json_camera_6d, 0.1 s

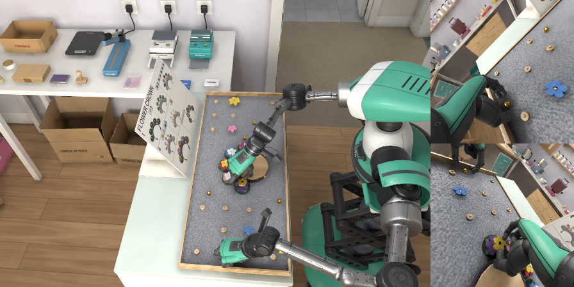R 94 140 1391, 5 65 76, -86 41 -30, 12, tips 18 28 107, 19 65 108, 6 45 62, -10 43 56, -22 42 50. L 56 365 1204, 6 65 76, 97 16 -20, 36, tips 15 -21 124, 24 -72 126, 6 -73 125, -10 -41 66, -21 -39 60. Base. Camera 1190, -5 -65 -76
{"right": {"position": [0.094, 0.140, 1.391], "rotation": [0.506, 0.643, -0.575, -0.861, 0.413, -0.297], "gripper": 0.012, "thumb": [0.018, 0.028, 0.107], "index": [0.019, 0.065, 0.108], "middle": [0.006, 0.045, 0.062], "ring": [-0.010, 0.043, 0.056], "little": [-0.022, 0.042, 0.050]}, "left": {"position": [0.056, 0.365, 1.204], "rotation": [0.251, -0.743, 0.621, 0.967, 0.155, -0.204], "gripper": 0.036, "thumb": [0.015, -0.021, 0.124], "index": [0.024, -0.072, 0.126], "middle": [0.006, -0.073, 0.125], "ring": [-0.010, -0.041, 0.066], "little": [-0.021, -0.039, 0.060]}, "base": [0.000, 0.000, 0.000]}

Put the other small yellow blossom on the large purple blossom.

{"right": {"position": [0.094, 0.142, 1.393], "rotation": [0.507, 0.643, -0.574, -0.861, 0.414, -0.297], "gripper": 0.000, "thumb": [0.018, 0.034, 0.104], "index": [0.020, 0.057, 0.104], "middle": [0.006, 0.045, 0.062], "ring": [-0.010, 0.044, 0.056], "little": [-0.022, 0.042, 0.050]}, "left": {"position": [0.056, 0.369, 1.208], "rotation": [0.251, -0.743, 0.621, 0.967, 0.156, -0.204], "gripper": 0.036, "thumb": [0.015, -0.021, 0.124], "index": [0.024, -0.072, 0.126], "middle": [0.006, -0.072, 0.125], "ring": [-0.010, -0.041, 0.066], "little": [-0.022, -0.039, 0.059]}, "base": [0.000, 0.000, 0.000]}
